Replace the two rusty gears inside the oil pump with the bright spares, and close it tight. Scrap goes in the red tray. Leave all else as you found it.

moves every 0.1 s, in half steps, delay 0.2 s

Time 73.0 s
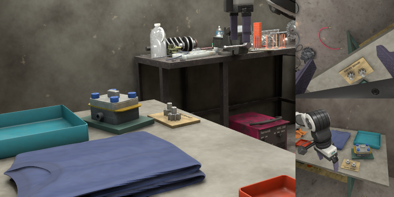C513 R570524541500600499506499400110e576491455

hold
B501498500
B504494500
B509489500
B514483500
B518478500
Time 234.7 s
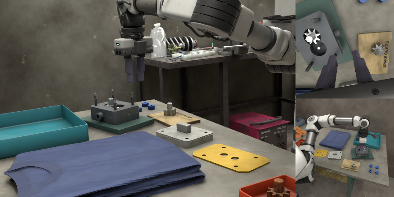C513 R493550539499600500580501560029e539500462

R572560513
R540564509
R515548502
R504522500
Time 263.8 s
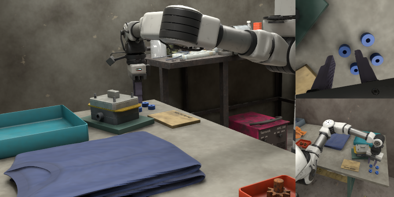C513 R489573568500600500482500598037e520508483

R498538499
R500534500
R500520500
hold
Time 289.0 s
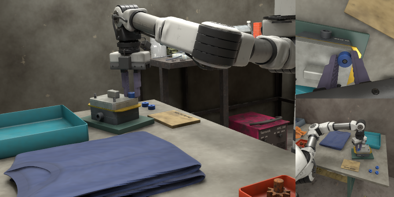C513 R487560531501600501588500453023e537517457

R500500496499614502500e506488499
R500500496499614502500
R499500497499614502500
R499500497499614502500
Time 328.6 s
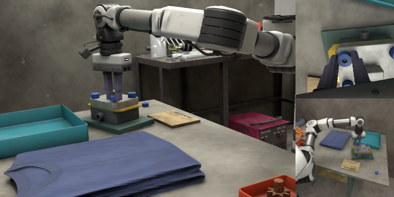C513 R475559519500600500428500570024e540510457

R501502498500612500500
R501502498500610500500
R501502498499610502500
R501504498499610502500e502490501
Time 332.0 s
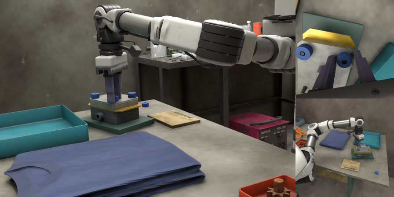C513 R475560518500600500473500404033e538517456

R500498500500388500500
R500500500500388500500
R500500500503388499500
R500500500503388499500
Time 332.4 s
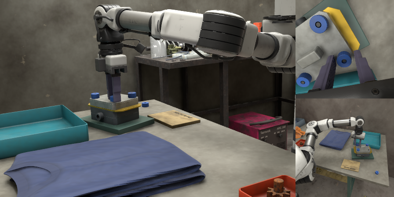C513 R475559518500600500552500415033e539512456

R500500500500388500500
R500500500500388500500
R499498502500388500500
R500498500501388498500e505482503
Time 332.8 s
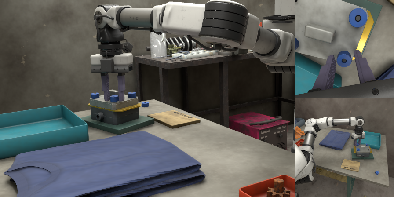C513 R475560518500600500598500481033e541507457

R500500500503388499500e503496499
R500500500502388501500
R500500500500388500500e498504499
R500500500500388500500
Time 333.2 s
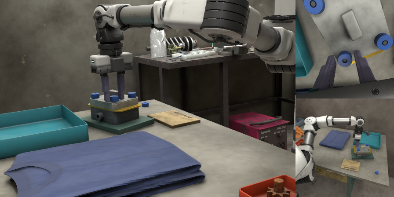C513 R475559518500600500580500560033e542503458

R500502500501388498500e500500500
R500498500500388500500e498508499
R499498502500388500500
R500500500500388500500e500500500
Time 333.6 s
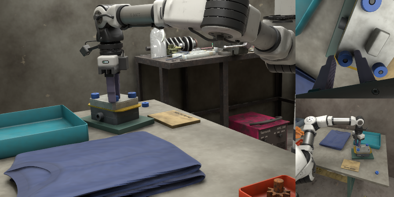C513 R475559518500600500509500600033e542502458

R500500500502388501500e499506497
R500500500502396501500
R500500500501434498500
R502500501500476500500
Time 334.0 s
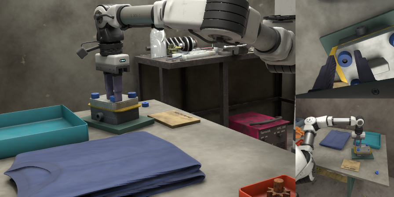C513 R474559518500600500433500574033e542503458

R500500500500496500500
R500500500500500500466
R500500500
hold
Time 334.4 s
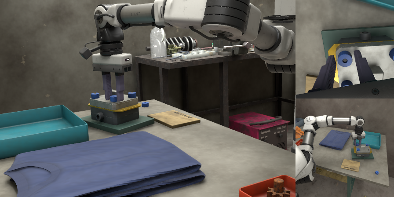C513 R475559518500600500420500559033e542501458

hold
hold
hold
R500500500500508500500
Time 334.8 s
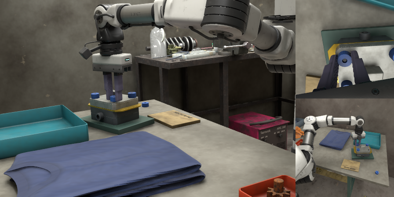C513 R475559518500600500420500560023e542501458

R500500500500546500500
R501500498500588500500
R501500498500608500500
R501500498497610501500
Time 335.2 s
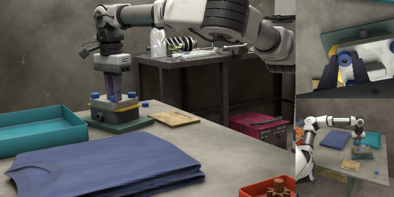C513 R475559518500600500436500577023e542502458

R500500500497612501500
R500500500500612500500
R501500498500612500500
R501500498499612502500
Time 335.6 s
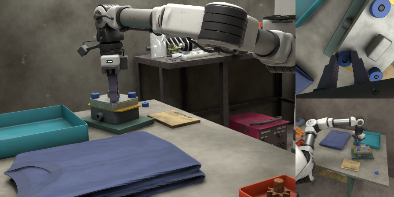C513 R475559518500600500513500599023e540508457

R501500498499612502500e491528499
R501500498499612502500
R501500498497612501500
R501500498497612501500
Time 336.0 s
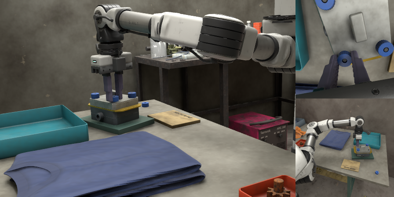C513 R475559519500600501582500557023e539514456

R501500498499612502500e502490501
R501500498499612502500
R501500498499612502500
R501500498499614502500
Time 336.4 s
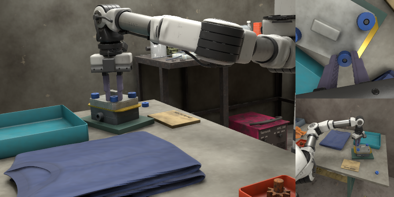C513 R475559519500600500598500478023e538516456

R501500498499614502500e502490501
R501500498499612502500e504482500
R501500498499612502500
R501500498499604502511
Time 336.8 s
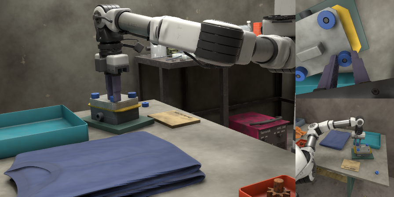C513 R474559519500600500549500413023e538517456

R501500498499566502500
hold
hold
hold
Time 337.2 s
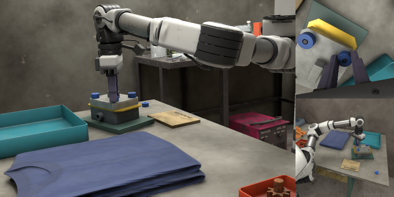C513 R474559519500600500491500400023e538518456

R500500500500500500500
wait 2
R500500500500454500500
R500500500500408500500
R500500500500388500500
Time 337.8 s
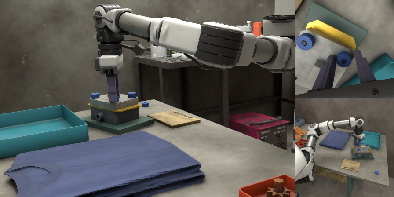C513 R475559518500600500490500400034e538518456

R500500500501388498500
R500500500503388499500
R500500500500388500500
R502498501500388500500
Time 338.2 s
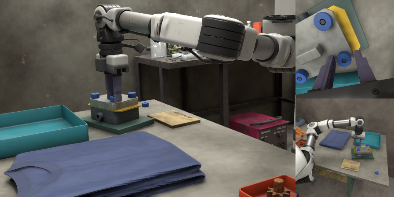C513 R475559518500600500561500420034e539514456

R499500502502388501500
R500500500503388499500
R500500500501388498500
R500500500500388500500
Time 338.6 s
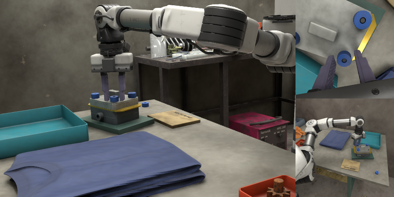C513 R475559518500600500600500491034e540509457

R500500500500388500500
R500500500502388501500e503496499
R500500500502388501500
R500500500501388498500e502496501
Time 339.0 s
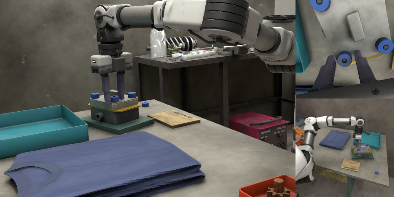C513 R475559518500600500573500568034e542503458

R500498500501388498500e497504501
R499500502500388500500
R500500500500388500500e500500500
R502500501500388500500e498512496
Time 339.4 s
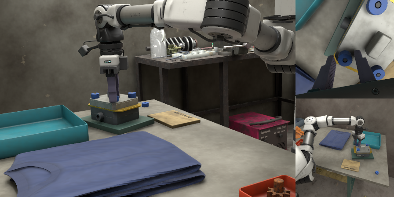C513 R475559518500600500499500600034e542503458

R500502500502388501500
R500500500500388500500e502494501
R500498500501394498500e498506499
R500500500501434498500
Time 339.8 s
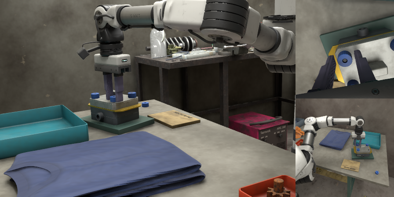C513 R475560518500600500425500566034e542503458

R500500500500476500500
R500500500
R500500500500500500466
hold
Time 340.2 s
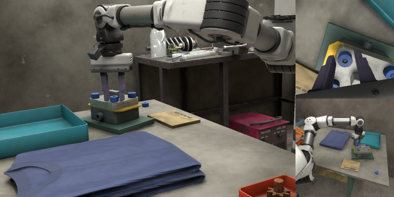C513 R475559518500600500402500522034e542503458

hold
hold
hold
hold
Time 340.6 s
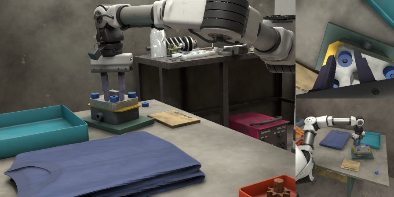C513 R475559518500600500402500522026e542503458

R500500500500508500500
R500500500500548500500
R500500500500588500500
R500500500499608502500
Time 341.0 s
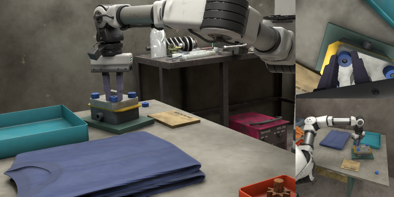C513 R475559518500600500403500524023e542503458

R501500498499612502500
R501500498499612502500
R501500498500612500500
R501500498500612500500
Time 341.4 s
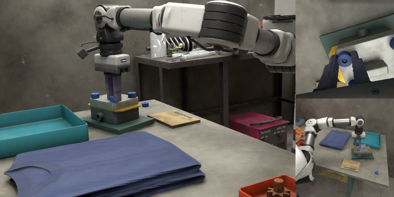C513 R474559518500600500444500583023e540508457

R501500498499612502500
R501500498499612502500e495526497
R501500498497612501500
R501500498497612501500
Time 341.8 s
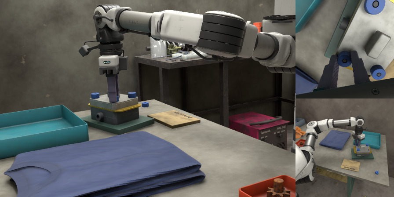C513 R474559519500600500523500597023e539513456

R501500498497612501500e500502500
R501500498497612501500e502490501
R501500498497612501500
R501500498499612502500
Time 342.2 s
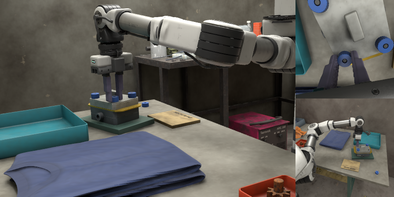C513 R474560519500600500588500548023e538516456

R501500498499612502500e504496498
R501500498499612502500e504484500
R501500498499612502500
R501500498499612502500
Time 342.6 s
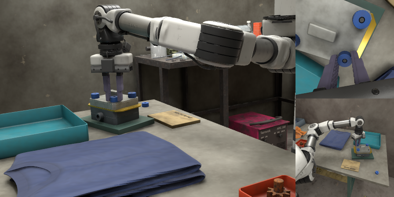C513 R475560519500600500595500468023e538516456

R501500498499612502500e498508499
R501500498499612502500e502488501
R501500498499606502511
R501500498499566502500
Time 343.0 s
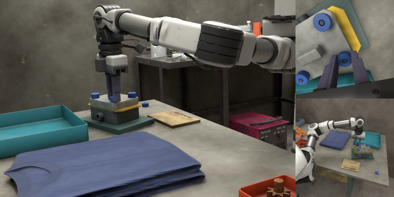C513 R475560519500600500540500408023e538517456

R501500498498524499500
hold
hold
hold
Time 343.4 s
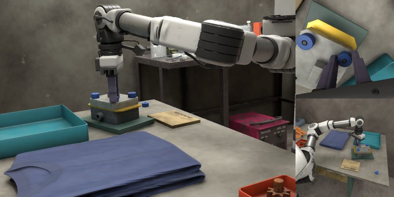C513 R475560518500600500490500400033e538517456

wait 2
R500500500502454501500
R500500500502408501500
R500500500500390500500
R500500500500388500500
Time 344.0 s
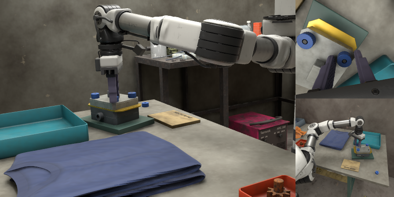C513 R475560518500600500503500400034e538516456

R500500500501386498500e508470503
R500498500503388499500
R500500500500388500500
R500500500500388500500
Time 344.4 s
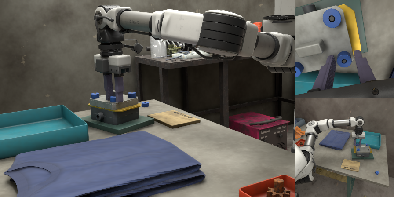C513 R475560518500600500576500435034e540511456

R499500502500388500500
R500500500503388499500
R500500500502388501500e504490500
R500500500500388500500e501502498
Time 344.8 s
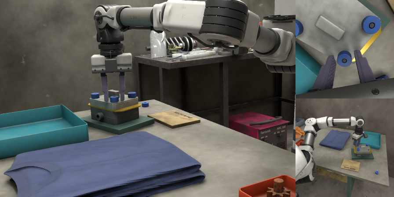C513 R475560518500600499599500512034e541505457

R499500502501388498500
R500500500503388499500e502496501
R500498500500388500500e501502498
R500500500500388500500
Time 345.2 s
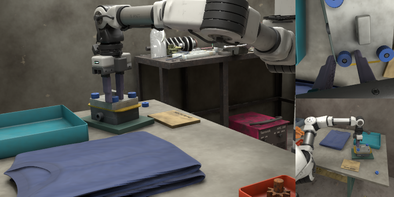C513 R475560518500600500557500582034e542503458

R500500500500388500500e498504499
R501500498500388500500
R500502500502388501500e502496501
R500500500500388500500e498506499
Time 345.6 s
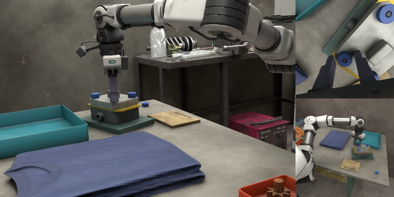C513 R475559518500600500478500598034e542502458

R500500500501388498500
R499500502503396499500e502494501
R500498500500434500500e500500500
R500500500500476500500
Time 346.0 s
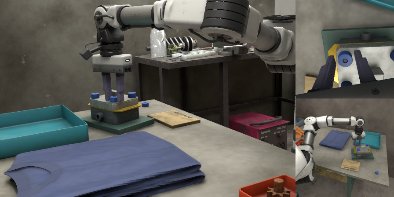C513 R475560518500600500413500549034e542502458

R500500500500496500500
R500500500500500500466
hold
hold
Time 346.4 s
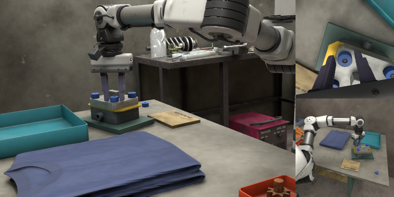C513 R475560518500600500402500522034e542502458

hold
hold
hold
R500500500500508500500
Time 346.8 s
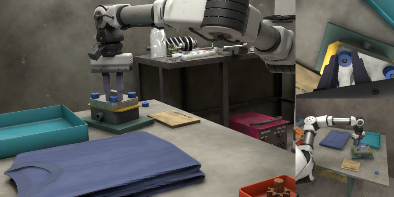C513 R475560518500600500402500522023e542502458

R500500500500546500500
R500500500500588500500
R500500500499608502500
R501500498499612502500
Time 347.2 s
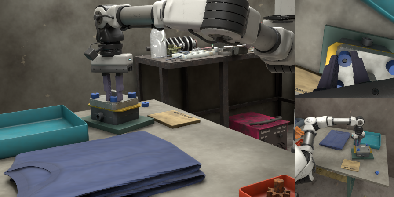C513 R474560518500600500410500544023e542503458

R501500498499612502500
R501500498499612502500
R501500498499612502500e493530496
R501500498498612499500
